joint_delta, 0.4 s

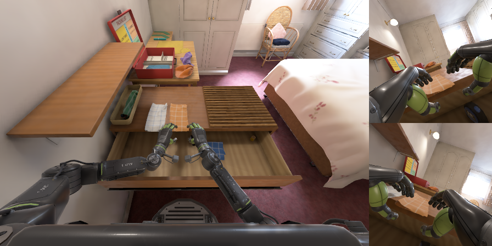R joints 1 10 -30 94 -48 -14 73, 516 -28 717, 64 38 -67, 72 1 69, 57, tips 15 11 124, 21 83 125, 4 83 125, -13 83 122, -28 85 109. L joints 39 35 -88 95 -56 -52 129, 516 55 715, 64 -38 -67, -72 -1 -69, 57, tips 15 -11 124, 22 -83 125, 4 -83 125, -13 -84 122, -28 -86 109. Torso joints 344. Base. Head 0 50. Camera 98 1 1308, 64 0 -77, 0 -100 0

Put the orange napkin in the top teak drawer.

R498422548442433561496500t500501500i500500500m500499500r500500500l500500500 L495513507464451524557500t500500500i500500500m500500500r500501500l500500500 E499500
